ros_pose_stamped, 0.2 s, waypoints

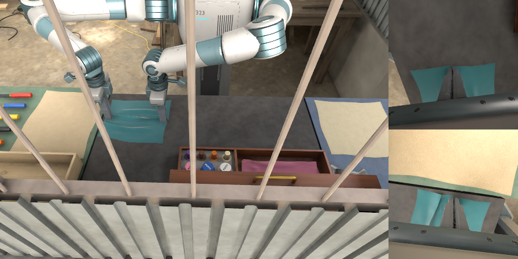R 443 -412 14, 1 0 -100, -100 1 -1, 3. L 452 -194 14, 0 0 -100, 100 0 0, 2. Base. Camera 1144 -45 784, -64 -3 -77, -3 100 -1
right_pose: {position: {x: 0.4427, y: -0.4120, z: 0.0137}, orientation: {x: -0.705, y: 0.709, z: -0.002, w: 0.003}}
right_gripper: {position: 0.0026}
left_pose: {position: {x: 0.4524, y: -0.1944, z: 0.0136}, orientation: {x: 0.708, y: 0.706, z: 0.000, w: 0.001}}
left_gripper: {position: 0.0023}
base: {forward: 0.0000, left: 0.0000, turn_left: 0.000}

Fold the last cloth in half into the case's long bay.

right_pose: {position: {x: 0.4427, y: -0.4128, z: 0.0150}, orientation: {x: -0.704, y: 0.711, z: -0.001, w: 0.002}}
right_gripper: {position: 0.0015}
left_pose: {position: {x: 0.4525, y: -0.1942, z: 0.0141}, orientation: {x: 0.708, y: 0.707, z: 0.002, w: -0.002}}
left_gripper: {position: 0.0000}
base: {forward: 0.0000, left: -0.0001, turn_left: 0.000}
